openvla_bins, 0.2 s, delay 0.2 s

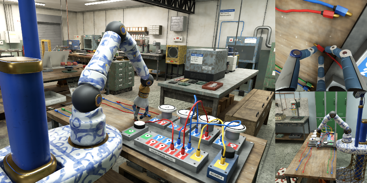R 0 154 1208, -21 86 46, 60 48 -63, 25, tips 0 -20 147, 18 10 146, -18 10 146. Base. Camera 1363, 3 -96 -26

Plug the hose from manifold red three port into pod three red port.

128 133 130 128 129 129 45 128 128 128 128 128 128 128 128 128 128 128 128
